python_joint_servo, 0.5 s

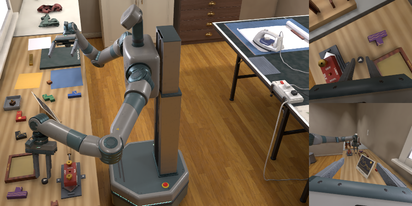R joints 32 42 8 126 -69 79 -13, 489 -197 1082, 23 95 -23, 96 -26 -11, 128. L joints 64 65 -57 104 -116 105 104, 578 530 846, 9 28 -96, 96 -29 0, 42. Torso joints 597. Base. Camera 281 1664 2016, -15 -80 -58, -98 18 1
right.servo_j([0.552, 0.724, 0.139, 2.206, -1.208, 1.377, -0.222])
right.gripper.move(0.128)
left.servo_j([1.111, 1.140, -1.000, 1.809, -2.019, 1.837, 1.807])
left.gripper.move(0.042)
torso.move(0.597)
base.move(0.000, 0.000, 0.000)

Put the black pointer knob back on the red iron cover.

left.servo_j([1.071, 1.124, -1.007, 1.786, -2.043, 1.818, 1.906])
